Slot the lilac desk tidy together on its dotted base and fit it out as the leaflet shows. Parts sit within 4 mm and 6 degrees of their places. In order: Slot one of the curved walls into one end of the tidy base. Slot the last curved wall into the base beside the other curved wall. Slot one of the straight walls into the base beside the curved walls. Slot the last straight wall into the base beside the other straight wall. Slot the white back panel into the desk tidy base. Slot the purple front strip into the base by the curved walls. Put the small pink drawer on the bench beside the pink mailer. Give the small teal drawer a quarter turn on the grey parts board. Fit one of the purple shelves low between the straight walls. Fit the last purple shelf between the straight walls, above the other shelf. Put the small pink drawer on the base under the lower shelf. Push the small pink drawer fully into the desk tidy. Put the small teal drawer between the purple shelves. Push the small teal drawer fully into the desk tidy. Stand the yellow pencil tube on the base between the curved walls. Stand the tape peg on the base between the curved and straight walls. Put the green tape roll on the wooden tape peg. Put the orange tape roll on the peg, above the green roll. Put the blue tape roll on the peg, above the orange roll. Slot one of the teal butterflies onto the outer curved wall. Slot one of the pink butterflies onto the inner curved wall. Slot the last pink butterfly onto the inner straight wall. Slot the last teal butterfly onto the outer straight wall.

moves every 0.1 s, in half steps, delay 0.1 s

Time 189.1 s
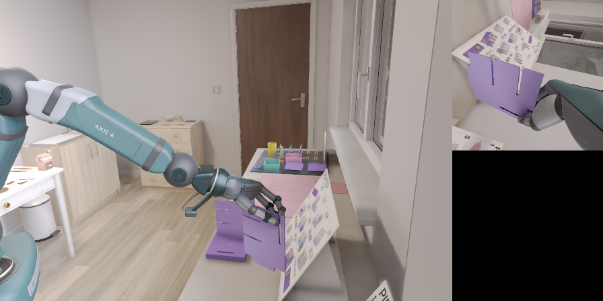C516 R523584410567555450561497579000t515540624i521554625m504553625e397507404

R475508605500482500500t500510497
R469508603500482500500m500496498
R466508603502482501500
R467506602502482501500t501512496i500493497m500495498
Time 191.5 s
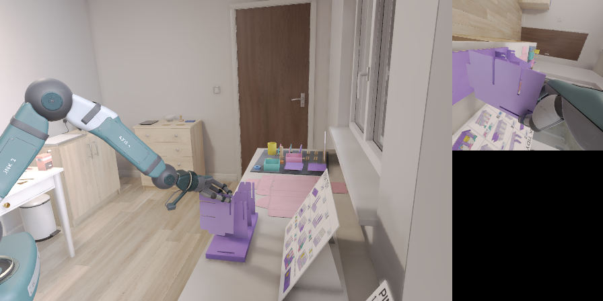C516 R495610489582556490515495599000t515540624i521554624m504553625e399514430

R490558500500498500500
R496544499
R499524502
hold
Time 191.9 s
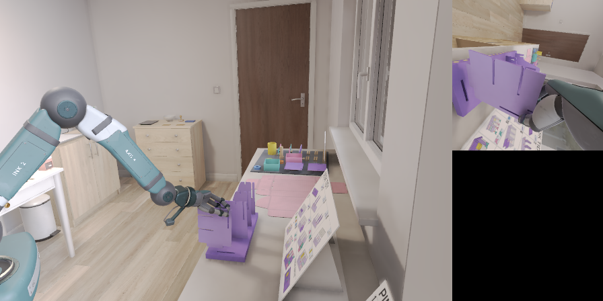C516 R493621489582556491515495599000t515540624i521554624m504553625e404520434

hold
R498500499
R501498498
R515490496497500498500
R529480494494500498500
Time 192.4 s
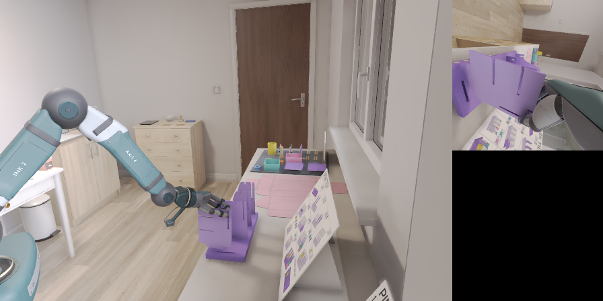C516 R493621489582556491515495599000t515540624i521554624m504553625e404520435

R540480492491500499500
R544486490490500497500
R529508494
R511526498
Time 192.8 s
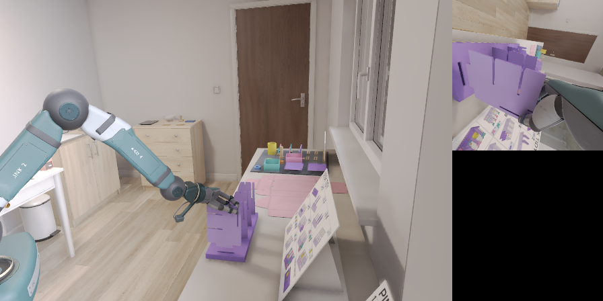C516 R502618487583554487515501599000t515540624i521554624m504553625e406521433

R503520500500500500500t501510497
hold
R500500497
hold
